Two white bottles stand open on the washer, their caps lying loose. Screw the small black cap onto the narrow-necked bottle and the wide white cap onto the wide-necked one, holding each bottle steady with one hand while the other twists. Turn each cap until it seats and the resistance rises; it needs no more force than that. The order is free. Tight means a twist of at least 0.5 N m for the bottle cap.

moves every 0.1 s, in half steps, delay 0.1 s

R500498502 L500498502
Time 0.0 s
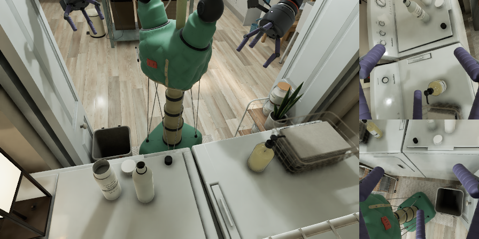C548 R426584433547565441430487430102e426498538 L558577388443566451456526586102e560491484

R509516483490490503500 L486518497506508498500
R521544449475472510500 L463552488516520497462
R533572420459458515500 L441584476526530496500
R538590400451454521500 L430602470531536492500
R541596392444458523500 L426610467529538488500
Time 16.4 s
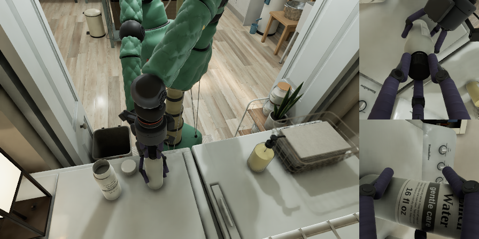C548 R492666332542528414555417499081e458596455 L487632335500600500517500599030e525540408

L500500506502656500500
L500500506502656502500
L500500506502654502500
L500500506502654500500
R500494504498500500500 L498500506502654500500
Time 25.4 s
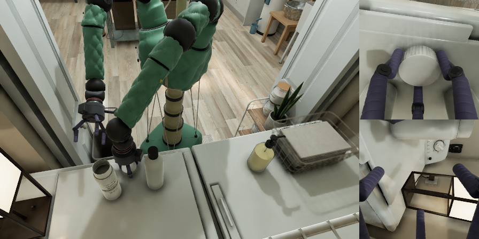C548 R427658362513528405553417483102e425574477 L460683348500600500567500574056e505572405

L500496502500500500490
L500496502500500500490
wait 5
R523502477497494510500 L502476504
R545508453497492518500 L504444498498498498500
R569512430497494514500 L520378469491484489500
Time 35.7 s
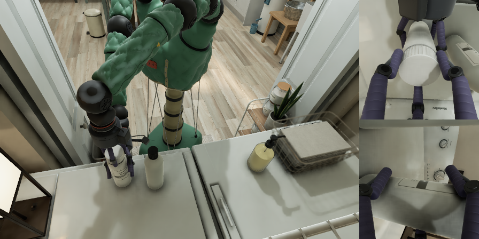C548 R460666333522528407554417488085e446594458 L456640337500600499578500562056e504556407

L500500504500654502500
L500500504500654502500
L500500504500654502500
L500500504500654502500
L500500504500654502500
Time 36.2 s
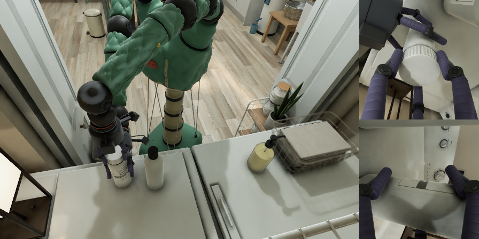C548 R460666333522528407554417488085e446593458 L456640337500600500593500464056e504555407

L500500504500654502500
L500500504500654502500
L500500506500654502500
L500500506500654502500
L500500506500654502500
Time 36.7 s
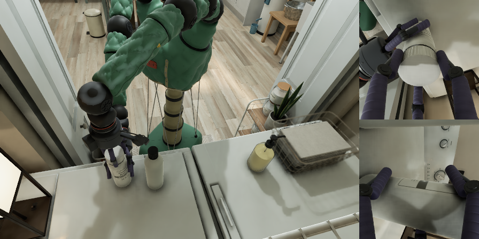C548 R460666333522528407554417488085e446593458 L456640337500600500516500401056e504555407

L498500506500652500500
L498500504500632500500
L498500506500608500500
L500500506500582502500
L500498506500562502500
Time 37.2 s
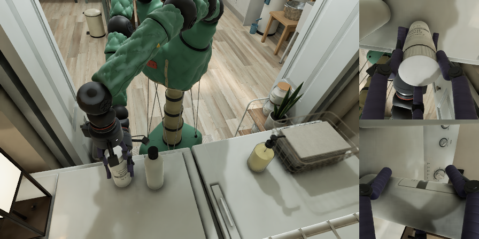C548 R460666333521527406554417487085e446594458 L456640337500600500431500428056e504556407

L500498506500542500500
hold
hold
hold
hold
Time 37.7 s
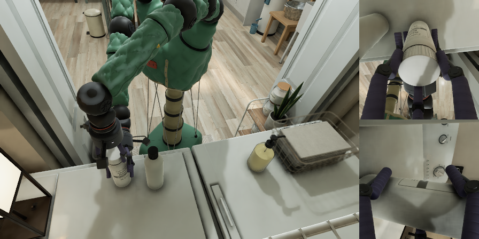C548 R460666333518527405553416487086e447595459 L456640337500600501416500446056e504556407

hold
R506496504502488500517 L502498504500512500520
hold
hold
L500498506
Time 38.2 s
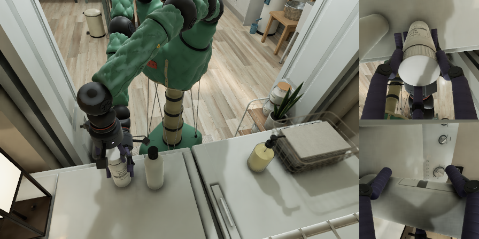C548 R460666333518527405553416487086e447595459 L456640337500600501416500446056e504556407

L500496504498506500500
hold
R497490516 L500486504
R492486538 L500468504
R484478565 L500446504
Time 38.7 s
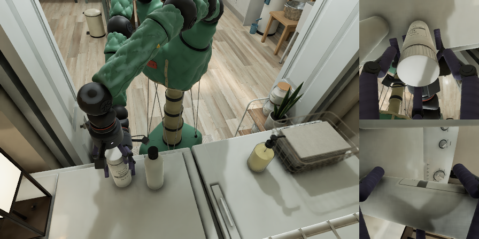C548 R460666333523527407554417489102e445593458 L456641337500600500413500450076e504555407

R478470589 L500422504
R476462601 L514408507498500502500
R475450603 L538404506492498505500
R478440595 L566410504485498509500
R480434587 L586418505477498513500
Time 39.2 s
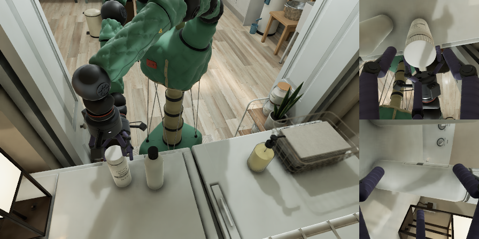C548 R457661348523527407554417489102e440581466 L457627337499600499413499450076e507547409

R485436575 L596424508471498516500
R489452553 L599428512463500520500
L601430516458500523500
L587440518461502522500
L557458516
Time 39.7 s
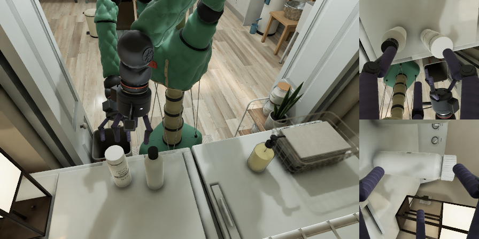C548 R454651361523527407554417489102e435568475 L475613337488597478415479452076e529522419

L527478510
hold
L500496504498500500500
hold
hold
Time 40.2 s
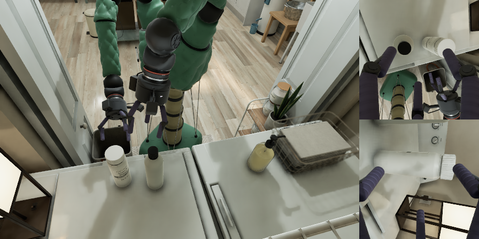C548 R453651361523527407554417489102e435567476 L482608339482593468416468455076e537514425

hold
L500496504
hold
L498496502
R500496504 L498496502
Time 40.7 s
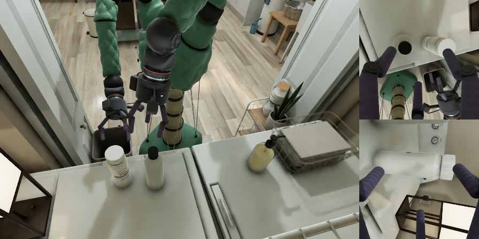C548 R454651361523527407554417489102e435567476 L483608339482593468416468456076e538514426

hold
hold
hold
hold
hold
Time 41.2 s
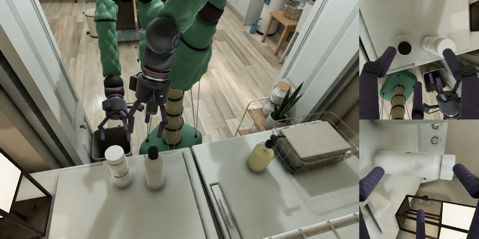C548 R454651361523527407554417489102e435567476 L482608339482593468416468456076e537514426

hold
hold
hold
hold
hold
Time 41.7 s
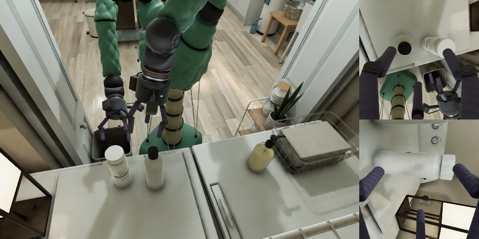C548 R454651361523527407554417489102e435567476 L482608339482593468416468456076e537514426

done
